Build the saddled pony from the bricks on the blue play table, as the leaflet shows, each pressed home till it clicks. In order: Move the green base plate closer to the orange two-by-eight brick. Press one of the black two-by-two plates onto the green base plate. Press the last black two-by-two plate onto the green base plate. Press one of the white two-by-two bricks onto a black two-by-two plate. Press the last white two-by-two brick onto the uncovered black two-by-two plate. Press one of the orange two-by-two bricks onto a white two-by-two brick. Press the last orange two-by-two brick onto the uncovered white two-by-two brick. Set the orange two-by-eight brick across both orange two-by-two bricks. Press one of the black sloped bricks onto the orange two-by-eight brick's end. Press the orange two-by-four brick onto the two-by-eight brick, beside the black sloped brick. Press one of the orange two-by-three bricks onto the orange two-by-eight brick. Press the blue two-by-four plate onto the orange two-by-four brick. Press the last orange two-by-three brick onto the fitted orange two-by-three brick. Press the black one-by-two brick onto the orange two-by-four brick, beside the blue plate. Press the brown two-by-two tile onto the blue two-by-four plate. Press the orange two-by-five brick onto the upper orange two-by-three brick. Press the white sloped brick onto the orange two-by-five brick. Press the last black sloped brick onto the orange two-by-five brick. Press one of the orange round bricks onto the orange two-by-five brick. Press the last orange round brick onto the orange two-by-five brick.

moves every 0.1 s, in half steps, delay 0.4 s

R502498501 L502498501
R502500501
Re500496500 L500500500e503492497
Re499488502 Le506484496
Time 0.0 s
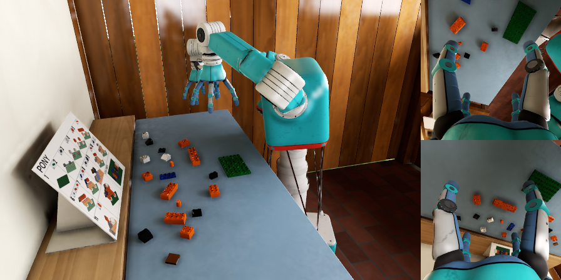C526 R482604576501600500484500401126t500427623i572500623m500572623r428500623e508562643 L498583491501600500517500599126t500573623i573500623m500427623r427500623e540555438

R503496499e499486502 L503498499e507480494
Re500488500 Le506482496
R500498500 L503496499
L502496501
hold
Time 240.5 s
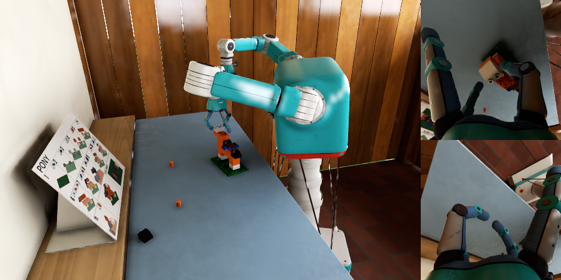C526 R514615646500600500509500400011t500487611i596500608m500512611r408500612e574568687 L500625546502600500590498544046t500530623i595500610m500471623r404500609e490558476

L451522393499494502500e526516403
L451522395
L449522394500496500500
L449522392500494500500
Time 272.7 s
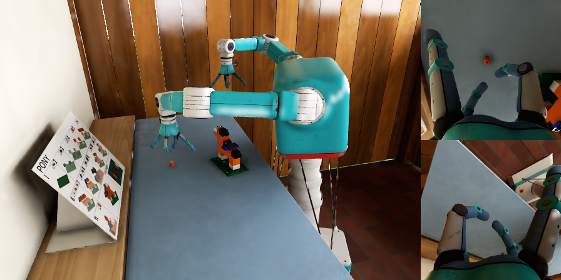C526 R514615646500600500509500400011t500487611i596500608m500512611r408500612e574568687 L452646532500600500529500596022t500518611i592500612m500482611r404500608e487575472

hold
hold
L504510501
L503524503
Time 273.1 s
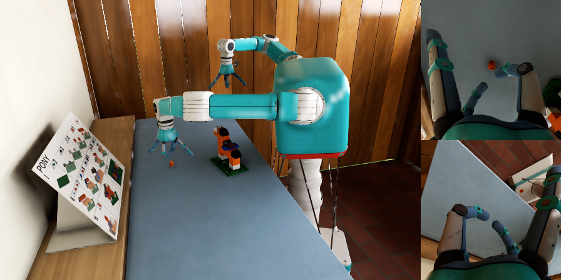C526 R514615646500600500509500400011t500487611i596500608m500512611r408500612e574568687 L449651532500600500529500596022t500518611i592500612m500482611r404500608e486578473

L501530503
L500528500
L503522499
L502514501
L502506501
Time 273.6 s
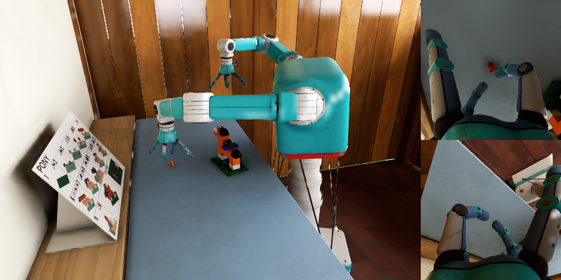C526 R514615646500600500509500400011t500487611i596500608m500512611r408500612e574568687 L449654532500600500529500596022t500518611i592500612m500482611r404500608e486580474

hold
hold
hold
Lt500496500i504500496m500504500r499500500
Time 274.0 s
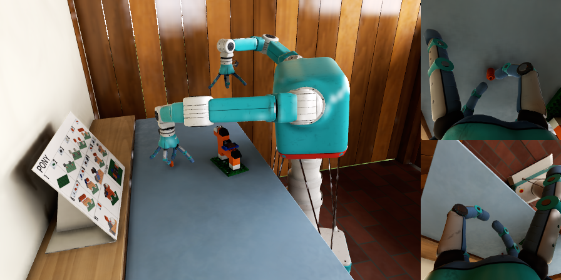C526 R514615646500600500509500400011t500487611i596500608m500512611r408500612e574568687 L449659532500600500529500596022t500518611i592500612m500482611r404500608e486583475

Lt500495500m500505500
Lt500495500m500505500
Lt500495500m500505500
Lt500495500m500505500
Lt500495500m500506500
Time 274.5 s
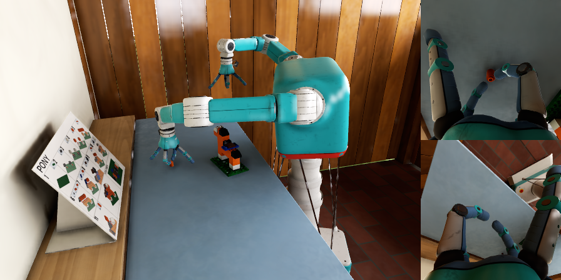C526 R514615646500600500509500400011t500487611i596500608m500512611r408500612e574568687 L449660532500600500529500596018t500516611i592500612m500484611r403500608e486583475

Lt500495500m500506500
Lt500499499m500503498
Lt500497496i503500498m500507494r502500502
Li501500499r503500503
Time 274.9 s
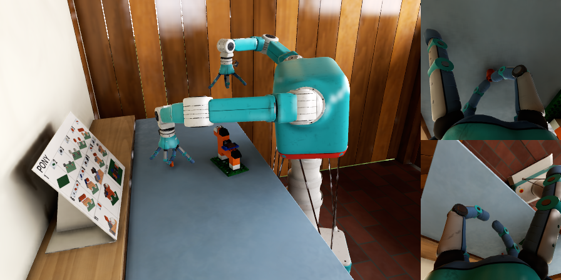C526 R514615646500600500509500400011t500487611i596500608m500512611r408500612e574568687 L449660532500600500529500596006t500509611i592500612m500490612r403500608e486583475

Lt500494496m500508495r504500503
L502492501i498500502r504500503
L502484501t500493496i495500504m500509494r504500503
L501480498t500493495m500510493r505500504
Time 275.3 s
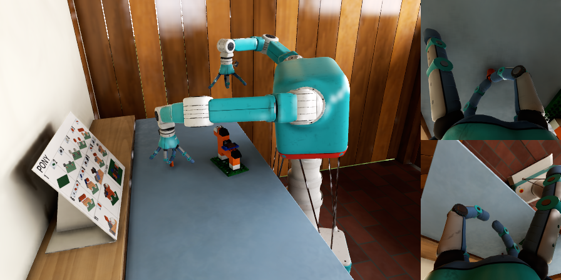C526 R514615646500600500509500400011t500487611i596500608m500512611r408500612e574568687 L449660532500600500529500596004t500509611i593500612m500491611r404500609e486583475

L501480498t500492495m500511492r505500504
L502484501t500492494i497500502m500512491r506500504
L502488501m500513490
Lt500491493i497500502m500514489r503500502
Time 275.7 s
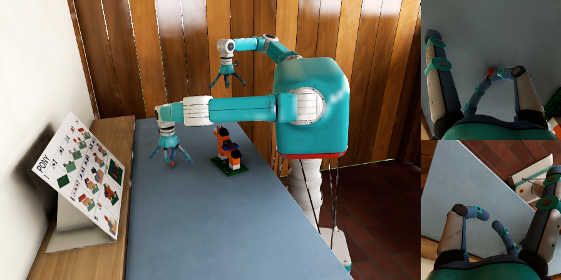C526 R514615646500600500509500400011t500487611i596500608m500512611r408500612e574568687 L449658532500600500529500596004t500508612i590500614m500491612r409500613e486582474

Li496500502m500515489r504500502
hold
Li496500503r504500502
Lt500490492i495500503r505500502
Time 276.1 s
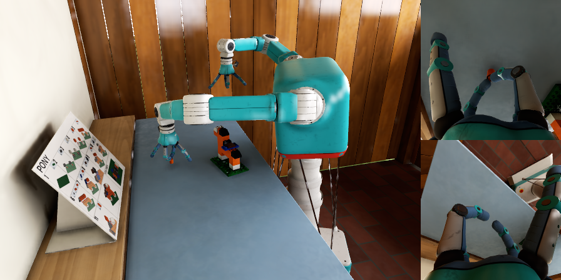C526 R514615646500600500509500400011t500487611i596500608m500512611r408500612e574568687 L449656532500600500529500596004t500508612i586500616m500491612r416500617e486581474

hold
Li500500499m500515488r504500502
Li500500499
L502494501i498500501
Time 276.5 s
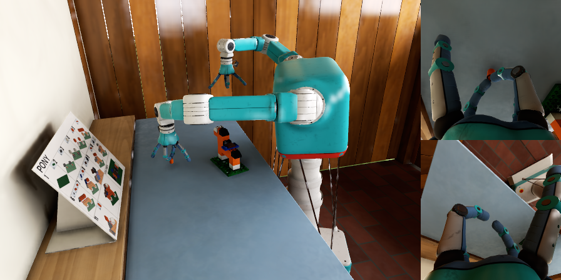C526 R514615646500600500509500400011t500487611i596500608m500512611r408500612e574568687 L449656532500600500529500596004t500508612i583500618m500491612r419500619e486581474

L510476501i496500502
L522454503
L540434507
L558422511
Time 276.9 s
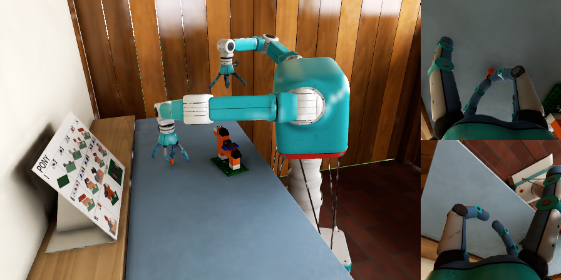C526 R514615646500600500509500400011t500487611i596500608m500512611r408500612e574568687 L449656532500600500529500596004t500508612i579500620m500491612r424500622e486581474

L570416513500502500500
L578412513e514438484
L578412513e516438491
L582414515e516444495
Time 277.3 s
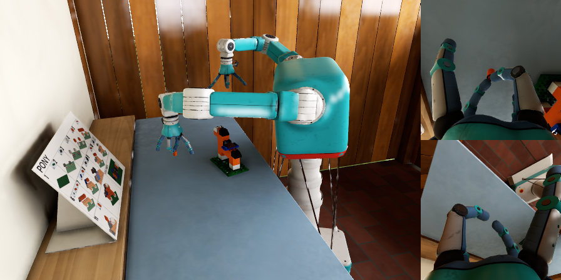C526 R514615646500600500509500400011t500487611i596500608m500512611r408500612e574568687 L454647533500600500529500596004t500508612i576500622m500491612r424500622e487575472

L589428517e516452497
L599440518501502498500e515456505
L608460519
L609478520500502500500
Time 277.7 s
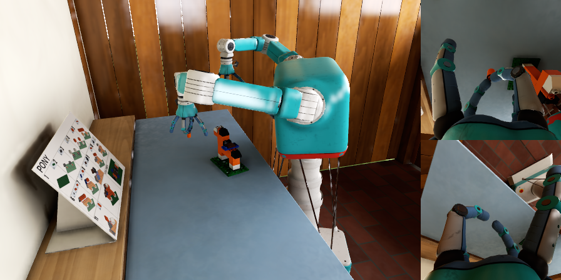C526 R514615646500600500509500400011t500487611i596500608m500512611r408500612e574568687 L470628536499600500530500595004t500508612i576500622m500491612r424500622e490562468

L599498518
L583514517
L553530511
L530540506
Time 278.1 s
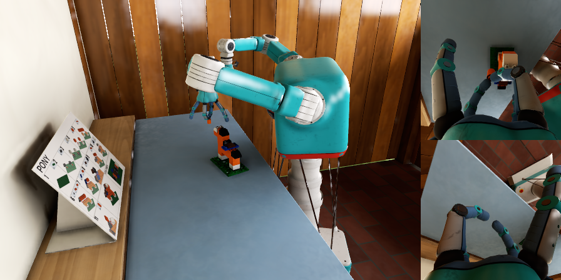C526 R514615646500600500509500400011t500487611i596500608m500512611r408500612e574568687 L494615541500600500531500595004t500508612i576500622m500491612r424500622e493552469

L513536500
L503526499500502500500
L500514500
L502506501
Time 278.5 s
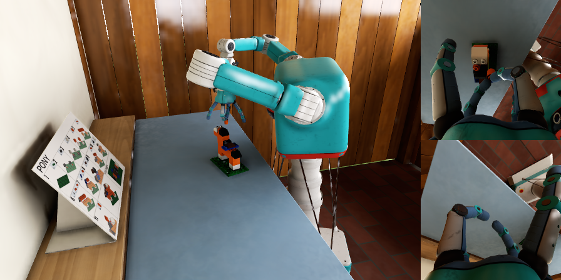C526 R514615646500600500509500400011t500487611i596500608m500512611r408500612e574568687 L509620544500600500531500595004t500508612i576500622m500491612r424500622e493550475

hold
hold
hold
hold
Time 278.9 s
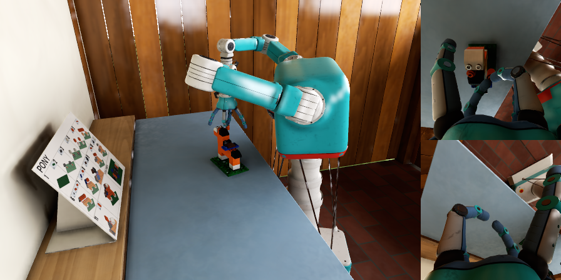C526 R514615646500600500509500400011t500487611i596500608m500512611r408500612e574568687 L510625544500600500532500595004t500508612i576500622m500491612r424500622e492554477

hold
L494496498499500497500
L490496499500500494500
L487496496500500494500
L485496493500500494500
L487496494e501498490
L489498494
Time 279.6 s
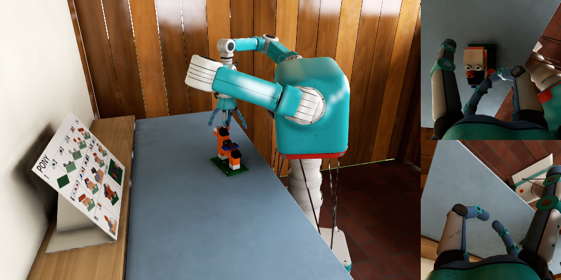C526 R514615646500600500509500400011t500487611i596500608m500512611r408500612e574568687 L510626544500600500532500595004t500508612i576500622m500491612r424500622e492554477

L491498495
L493498496
hold
hold
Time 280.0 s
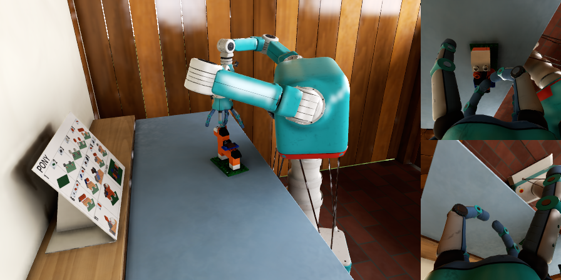C526 R514615646500600500509500400011t500487611i596500608m500512611r408500612e574568687 L507625543505600500532498595004t500508612i576500622m500491612r424500622e491555474

hold
hold
hold
L499496497
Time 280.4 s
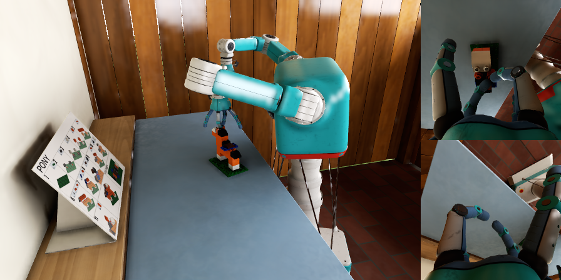C526 R514615646500600500509500400011t500487611i596500608m500512611r408500612e574568687 L505625542505600500532498595004t500508612i576500622m500491612r424500622e491555473

L497496497
L497498497
L495498496
hold
L499498497
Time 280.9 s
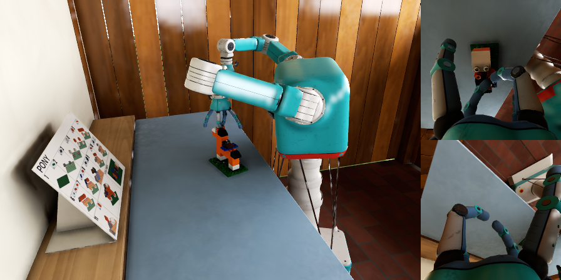C526 R514615646500600500509500400011t500487611i596500608m500512611r408500612e574568687 L505625542505600500532499595004t500508612i576500622m500491612r424500622e491555473

hold
L501498498
hold
hold
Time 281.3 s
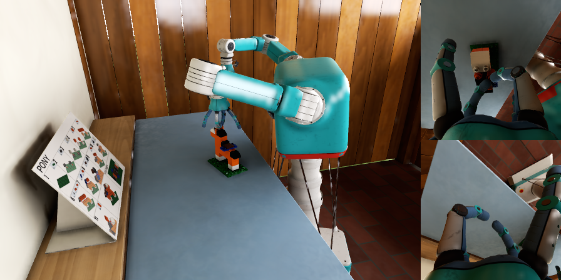C526 R514615646500600500509500400011t500487611i596500608m500512611r408500612e574568687 L504625541505600500532498595004t500508612i576500622m500491612r424500622e491555472

hold
L499496497
L497496497497500501500
L495498496497500503500
L495498496497500503500
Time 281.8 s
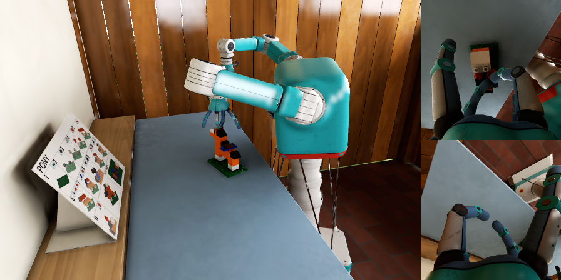C526 R514615646500600500509500400011t500487611i596500608m500512611r408500612e574568687 L503625541505600500532498595004t500508612i576500622m500491612r424500622e491555472

hold
L498496499499500502500
hold
hold
